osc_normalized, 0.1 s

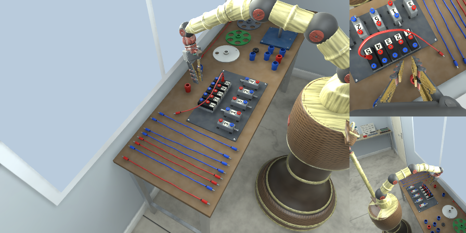R 715 -106 986, -24 28 -93, 64 76 6, 23. Base. Camera 404 933 2012, 27 -57 -78, -95 -30 -11

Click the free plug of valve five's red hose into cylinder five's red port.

[0.070, 0.107, 0.000, -0.043, -0.087, 0.146, 0.65, 0.000, 0.000, 0.000]
